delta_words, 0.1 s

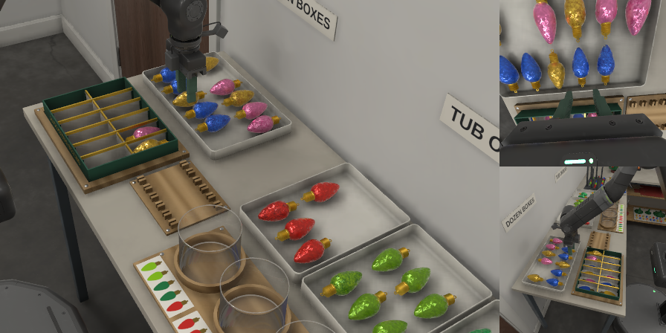R -113 870 1259, -1 100 -1, 53 0 -85, 38. Base. Camera 1722, 3 66 75, 100 -4 0

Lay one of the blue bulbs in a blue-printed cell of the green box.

R right 6 down 15 away 5 tipaway 0 B500500500
